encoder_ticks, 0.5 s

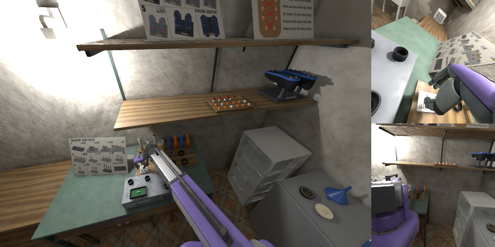R joints -38 79 217 33 -57 -63, 583 531 91, 1 0 -100, 4 100 0, 28, tips 15 26 122, 24 69 123, 6 69 123, -9 31 79, -18 32 70. Torso joints 708. Base. Camera 43 176 922, 80 2 -60, 3 -100 0
1621,2944,217,2426,1396,1330,28,15,26,122,24,69,123,6,69,123,-9,31,79,-18,32,70,708,0,0,2048

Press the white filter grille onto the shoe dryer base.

1651,2933,299,2479,1254,1100,28,15,25,122,24,69,123,6,70,123,-9,31,78,-18,32,70,708,0,0,2048
